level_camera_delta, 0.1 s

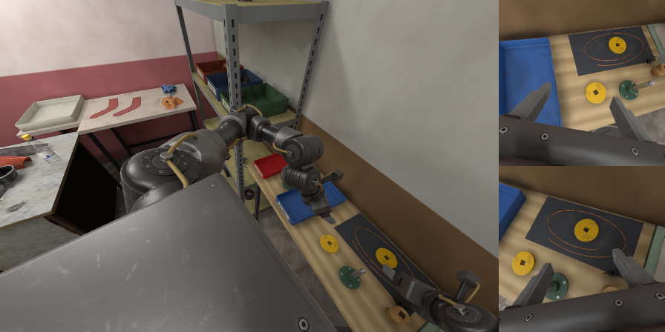R 453 573 87, 30 80 52, 86 0 -51, 90. L 270 523 290, 60 80 1, 2 0 -100, 90. Base. Camera 1532, 0 73 68, 100 0 0

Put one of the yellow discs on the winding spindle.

R528529534500507500500 L500500500 B500500500
